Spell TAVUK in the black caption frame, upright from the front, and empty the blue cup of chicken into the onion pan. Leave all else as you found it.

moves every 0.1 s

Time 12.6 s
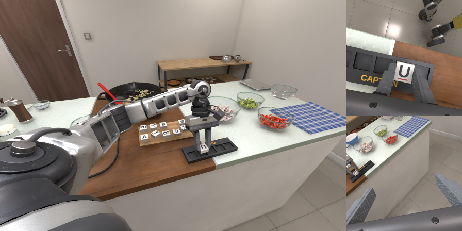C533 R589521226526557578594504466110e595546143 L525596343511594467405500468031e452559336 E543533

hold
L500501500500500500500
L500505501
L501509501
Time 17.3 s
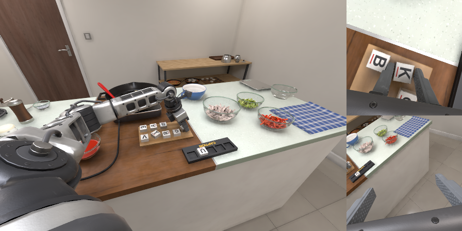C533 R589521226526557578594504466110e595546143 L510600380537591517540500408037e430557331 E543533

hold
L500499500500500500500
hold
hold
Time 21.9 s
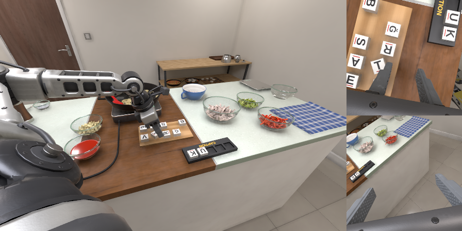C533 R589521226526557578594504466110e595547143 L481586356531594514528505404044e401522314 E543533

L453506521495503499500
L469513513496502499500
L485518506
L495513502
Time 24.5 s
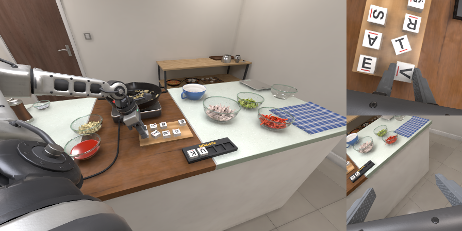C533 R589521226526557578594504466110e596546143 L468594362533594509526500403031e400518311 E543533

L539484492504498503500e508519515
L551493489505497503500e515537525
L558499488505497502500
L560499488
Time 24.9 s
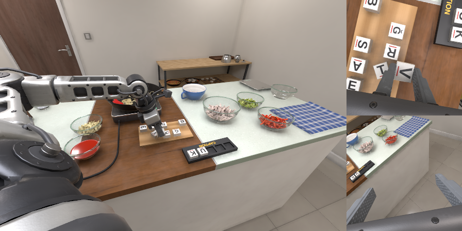C533 R589521226526557578594504466110e595546143 L487589358528595516528508404031e406533320 E543533

L559500487501498499500
L559500486500498498500
L560500485498498498500
L560501485496499498500
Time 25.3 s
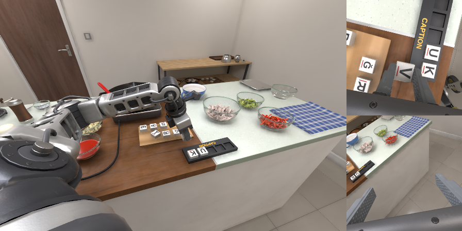C533 R589521226526557578594504466110e596546143 L513589352530594517531507405031e427554331 E543533

L557504486496500498500
L552507486496500498500
L535513490497500498500
L518517495
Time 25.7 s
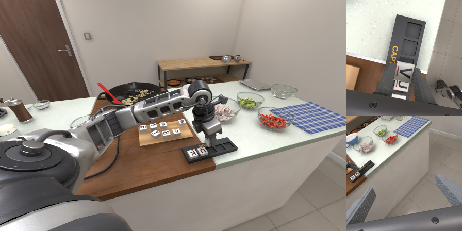C533 R589521226526557578594504466110e595546143 L533592347532594511532501405031e448563334 E543533

L505513499499500499500
L501505500
hold
hold
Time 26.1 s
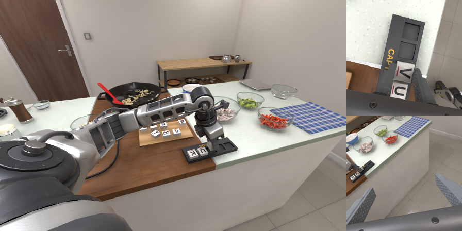C533 R589521226526557578594504466110e595546143 L535595347532594511532500405031e448564334 E543533

L499505500
L499509500
L499510500
L499508500501500500500
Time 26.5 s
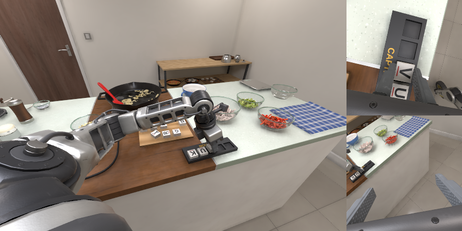C533 R589521226526557578594504466110e595546143 L535599347532594511532500405031e448565333 E543533

L500507500
L500506500
L500504500
hold
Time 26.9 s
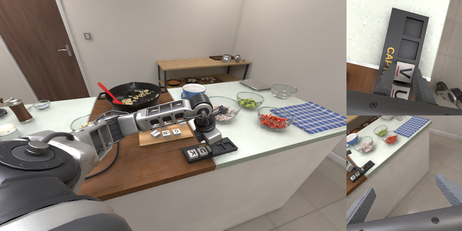C533 R589521226526557578594504466110e595546143 L535601347532594511532500405031e447566333 E543533

L500500500
hold
L500500500500500500510
L500500500500500500509
hold
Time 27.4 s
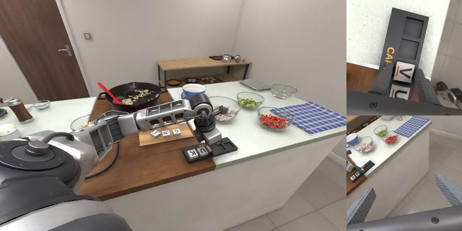C533 R589521226526557578594504466110e595546143 L535601347532594511532500405040e447566333 E543533

hold
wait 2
L500489500
L499478501
L490470504500497501500
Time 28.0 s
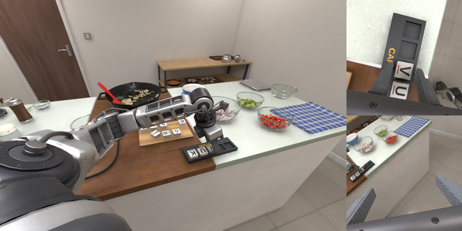C533 R589521226526557578594504466110e595546143 L534595347532594511532500405040e448564334 E543533

L479469508501494501500
L461478515502490501500
L447490521503487501500
L439498524503486501500
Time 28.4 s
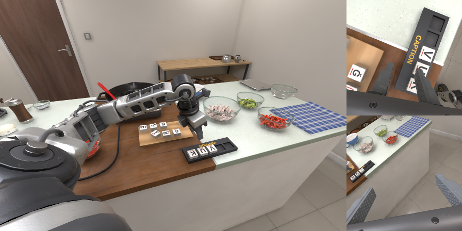C533 R589521226526557578594504466110e595546143 L516587354529594520547504412040e435558333 E543533

L439500524501485501500
L439500523500485501500
L440500523499486500500
L441502522498487498500
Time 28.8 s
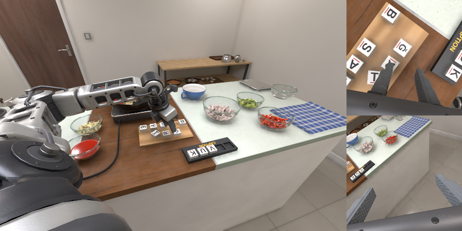C533 R589521226526557578594504466110e595546143 L490587364524594525564504424040e413543325 E543533

L446505520497488497500
L463513513498491498500
L481518508499495500500
L493514503
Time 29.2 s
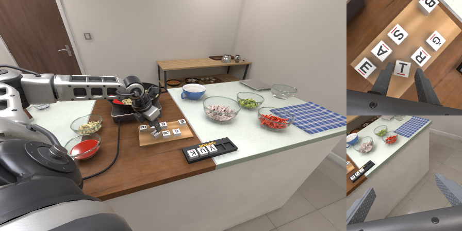C533 R589521226526557578594504466110e595546143 L477593369523594525572500431040e404528318 E543533

hold
L499500500500500500500
L500500500
L500502500
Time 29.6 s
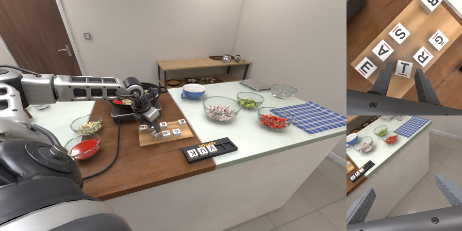C533 R589521226526557578594504466110e595546143 L477593369523594525572500431040e404528317 E543533

L502508500
L502515500500501499500
L501517500
L500514500
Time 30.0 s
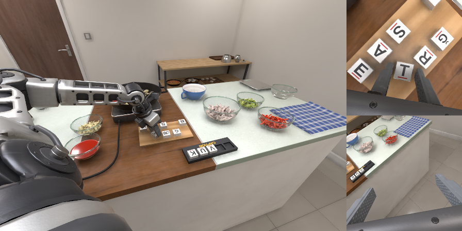C533 R589521226526557578594504466110e595546143 L477599369524594524572499430040e405529318 E543533

L500508500
hold
hold
L500500499500500500484
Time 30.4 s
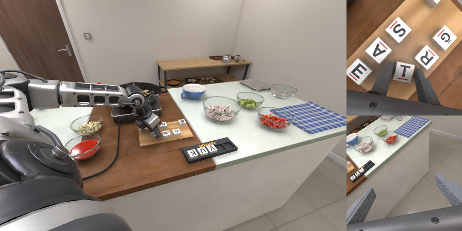C533 R589521226526557578594504466110e595546143 L477600369524594524572499430039e405530318 E543533

hold
L500500500
hold
hold
L500500500500500500504
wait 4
L500489500
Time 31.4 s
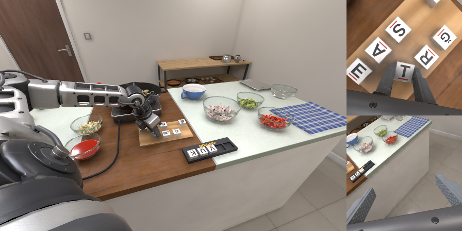C533 R589521226526557578594504466110e595546143 L477600369524594524572499430031e405530318 E543533

L502478500500501501500
L512474498501508503500
L524477496502517505500
L539486493503528508500e527544522
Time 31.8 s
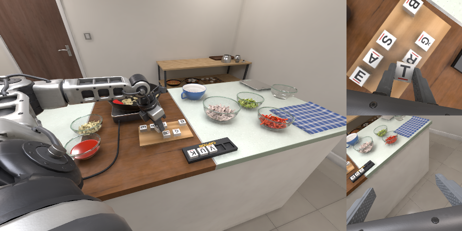C533 R589521226526557578594504466110e596546143 L484590368523595522559505419031e406534320 E543533

L551494491503537510500
L559499490504543511500
L561501489503546510500
L562501487502547507500
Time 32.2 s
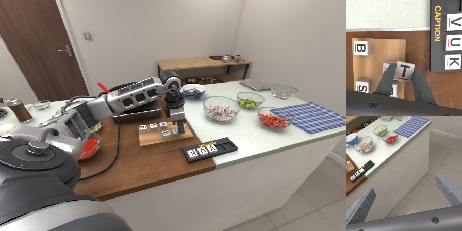C533 R589521226526557578594504466110e595546143 L509590363520597512498513401031e429554332 E543533

L562501487500547505500
L560501487497546503500
L559500487494545501500
L556500486491543499500
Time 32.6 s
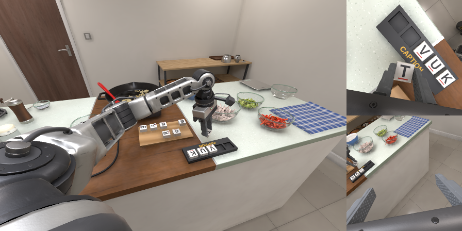C533 R589521226526557578594504466110e595546143 L534590358518598493436506423031e456557337 E543533

L552500486489541498500
L545503488489536497500
L537506491490530498500
L524513494494520499500
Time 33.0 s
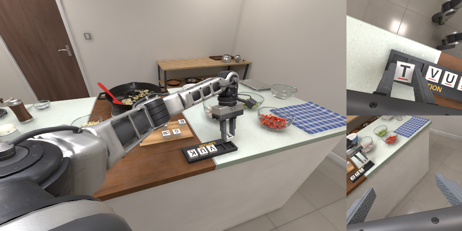C533 R589521226526557578594504466110e595546143 L552591353512595470407499462031e482552335 E543533

L512518497497511499500
L504514500499504499500
hold
hold
L499500500500500500500
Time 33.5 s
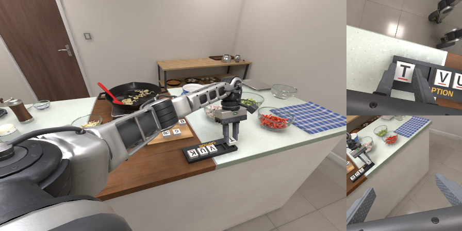C533 R589521226526557578594504466110e595546143 L554596353511594468405500468031e488552332 E543533

L499501500
L499505500
L500509500
L500510500
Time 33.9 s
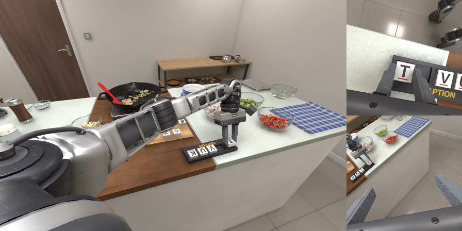C533 R589521226526557578594504466110e595546143 L554598353511594468405500468031e487553332 E543533

L500508500
L499507500
L500506500
hold
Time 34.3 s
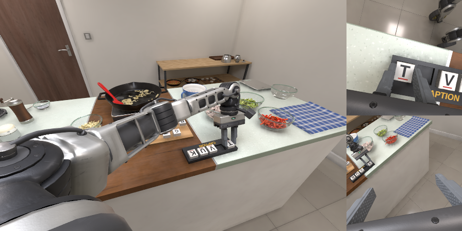C533 R589521226526557578594504466110e595546143 L554601353511594468405500468031e487554332 E543533

L500501500
hold
hold
L500501500500500500510
L500501500500500500509
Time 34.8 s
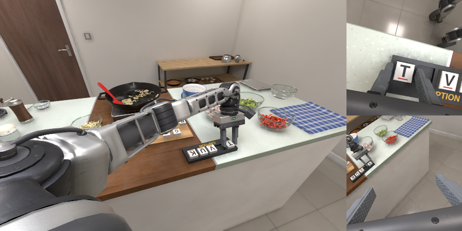C533 R589521226526557578594504466110e595546143 L554601353511594468405500468041e488554332 E543533

hold
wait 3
L500489500
L500476500
L500462500
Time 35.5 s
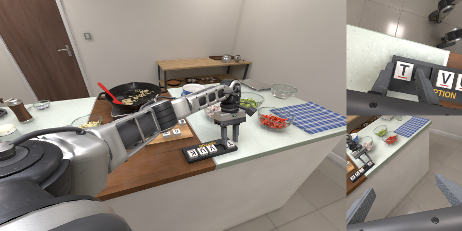C533 R589521226526557578594504466110e595546143 L554596353511594468405500468040e487552332 E543533

L500455500
L500458500
L500469499
L500484499
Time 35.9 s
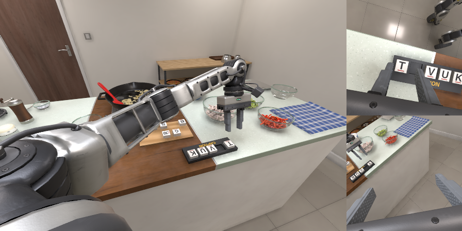C533 R589521226526557578594504466110e595546143 L554580353511594468405500468040e488545334 E543533

hold
L500500500
hold
hold
B508500500
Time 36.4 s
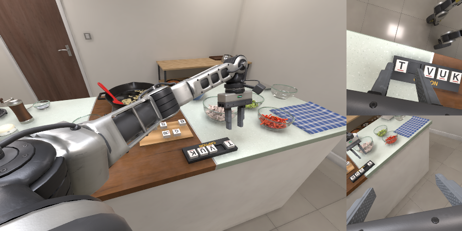C533 R589521226526557578594504466110e595546143 L554579353511594468405500468040e488544334 E543533

B521500500
B536500500
B548500500
B556500500
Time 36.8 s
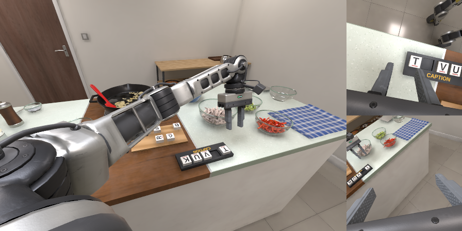C533 R589521226526556578594504466110e596546143 L554579353511594468405500468040e488544334 E543533

B560500500
B560500500
B556500499
B548500499
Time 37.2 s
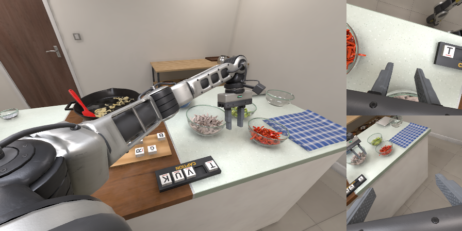C533 R589521226526557578594504466110e595546143 L554579353510594468405500468040e488544333 E543533

B536500500
B522500500
hold
hold
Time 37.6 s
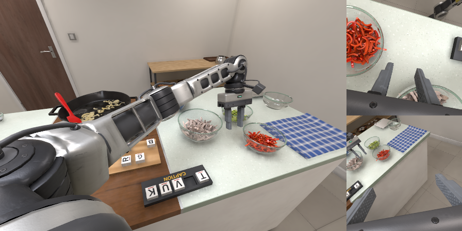C533 R589521226526557578594504466110e595546143 L554579353510594467405499468040e488544333 E543533

hold
hold
hold
hold
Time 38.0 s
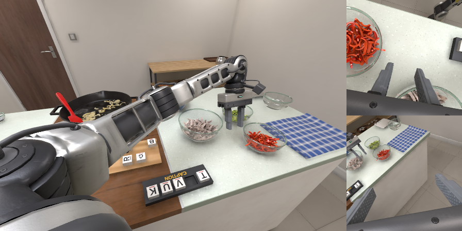C533 R589521226526557578594504466110e595546143 L554579353511594468405500468040e488544334 E543533

hold
L489494500504500500497e481499507
L475488501508500499500e461496515
L461490500512500499500e446497517
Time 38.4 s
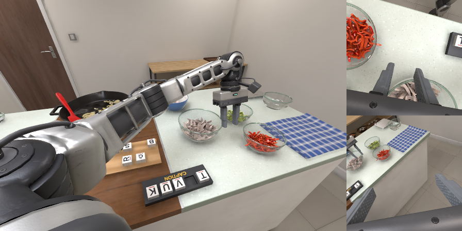C533 R589521226526557578594504466110e595546143 L547576353511596475405503468037e480543337 E543533

L453495499515500499500e438500513
L445499499517500499500e432504507
L438500499518500499500e430502501
L434500499517499500500
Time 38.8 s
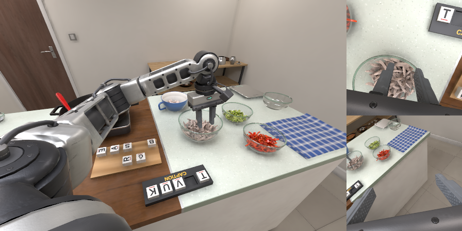C533 R589521226526557578594504466110e595547143 L523575352513599501405512470037e452544340 E543533

L432499498515500502500
L432499498512500503500
L432500497509500504500
L431500497507500505500
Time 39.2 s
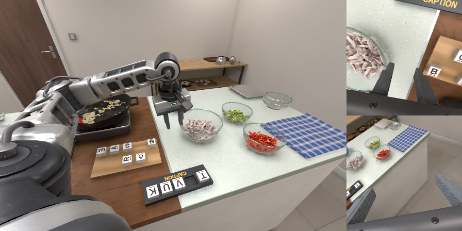C533 R590521226526557578594504466110e595546143 L494575351508598517405513472037e423540332 E543533

L431499496506501506500
L431499496505501506500
L431499496505500506500
L431502495504500507500
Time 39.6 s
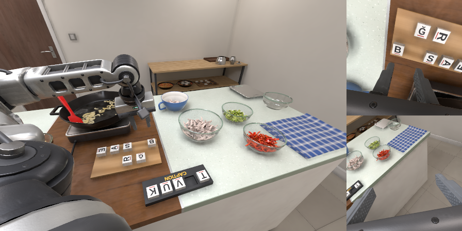C533 R590521226526557578594504466110e595546143 L465575349500597525404507474037e400528312 E543533

L432505495503500507500
L439517496502500506500e476478445
L451533497501499504500e486486460
L467540498501500503500e494492479
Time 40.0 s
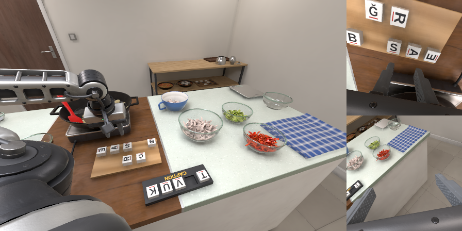C533 R589521226526557578594504466110e596546143 L441585347493596528404501473037e389518290 E543533

L484537499
L495525499
L499511500
L500502500
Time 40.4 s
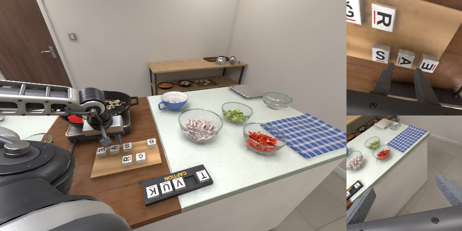C533 R589521226526557578594504466110e595546143 L439594346492596528403500474037e389517289 E543533

hold
hold
L501507501
L501515501
L500517501
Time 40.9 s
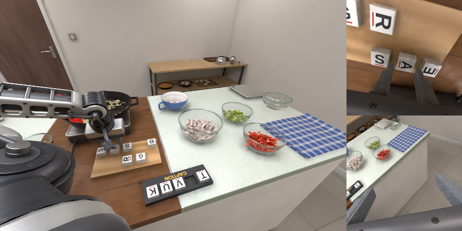C533 R589521226526557578594504466110e595546143 L439598347492596528403500474037e389518291 E543533

L500514500
L500508499
hold
hold
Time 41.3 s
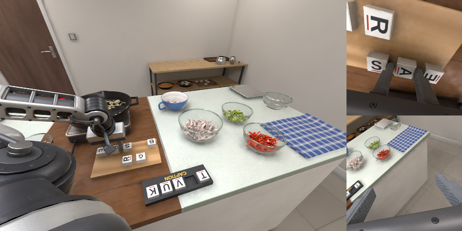C533 R589521226526557578594504466110e595546143 L439600346492596528403500474037e390518293 E543533

L500500500500500500487
hold
hold
hold
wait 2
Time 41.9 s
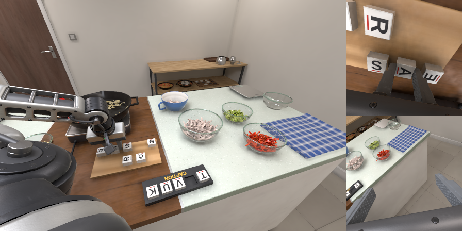C533 R589521226526557578594504466110e595546143 L439600346492596528403500474031e390518293 E543533

L500490500500500500504
L502479501500499500500
L514474503500494499500
L528477505500487497500
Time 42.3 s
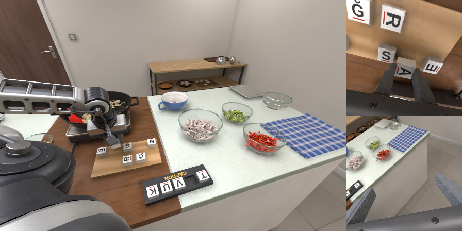C533 R589521226526556578594504466110e596546143 L443592347492596528405501468031e390518292 E543533

L545485508500478494500
L556493510500472492500
L562499506499469492500
L563501500499466492500
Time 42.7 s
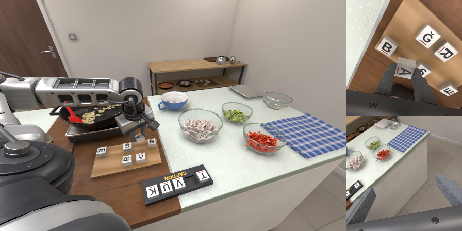C533 R589521226526557578594504466110e595546143 L466589350491597523427510433031e400529313 E543533

L562500490499464493500
L560500481498463494500e554527542
L556501471497463496500
L551501463496463499500
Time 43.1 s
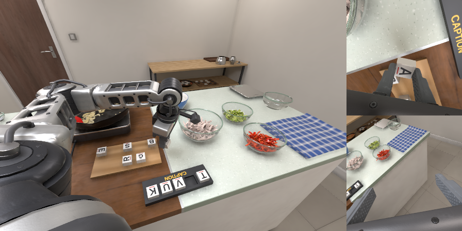C533 R589521226526557578594504466110e595546143 L491589341488598514472511405031e423541332 E543533

L544501454495465503500e563515522
L538501449494466506500e561500517
L532503450494469508500e554488513
L526506455494473508500e545486508
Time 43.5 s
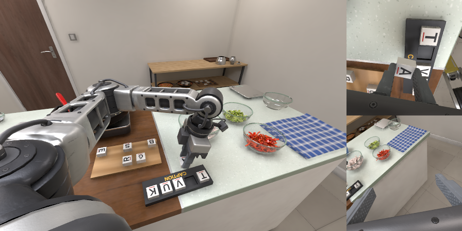C533 R589521226526557578594504466110e595546143 L507590321475597498518502402031e448542340 E543533

L517513469496481506500e531492503
L509517483497489503500e515496501
L503513493e506498500
hold
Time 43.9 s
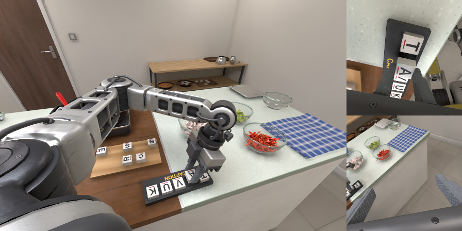C533 R589521226526557578594504466110e595546143 L510596314472595490532500405031e457540341 E543533

hold
L500500500
L500501500
L500505500
L500509500501499499500
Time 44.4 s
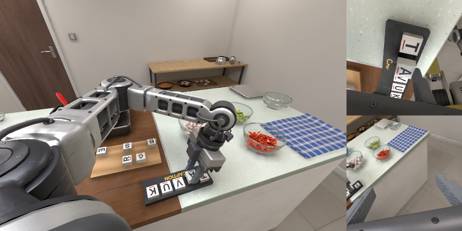C533 R589521226526557578594504466110e595546143 L510596314472595490532500405031e457540341 E543533

L500509500
L499508499
L500507500
L500506500
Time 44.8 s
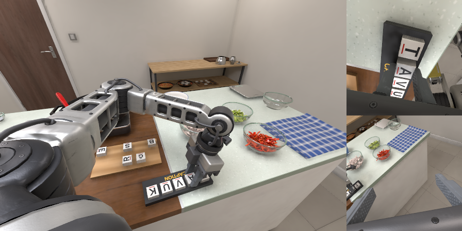C533 R589521226526557578594504466110e595546143 L510600314473596491532500405031e457542341 E543533

L500504500
hold
hold
L500500500500500500510
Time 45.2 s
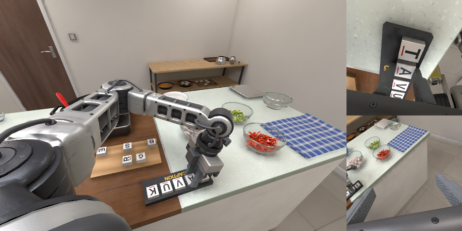C533 R589521226526557578594504466110e595546143 L510601314473596491532500405031e457542340 E543533

L500500500500500500509
hold
hold
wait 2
L500489500500500500496
